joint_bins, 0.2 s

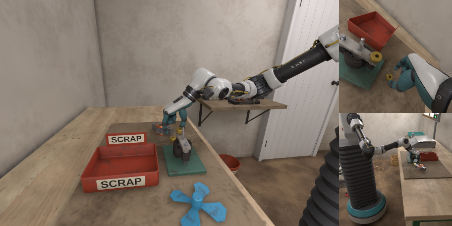R joints 1 51 101 30 -65 35, 460 -510 59, 3 -2 -100, 92 -39 3, 22, tips 15 21 124, 15 72 126, 7 44 66, -10 41 59, -22 41 53. Torso joints 423. Base. Camera 759 -69 307, -51 -80 -31, -85 53 2

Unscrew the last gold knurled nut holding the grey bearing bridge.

111 147 154 111 137 163 61 128 128 128 128 128 128 128 128 131 128 128 130 129 127 131 128 128 128 128
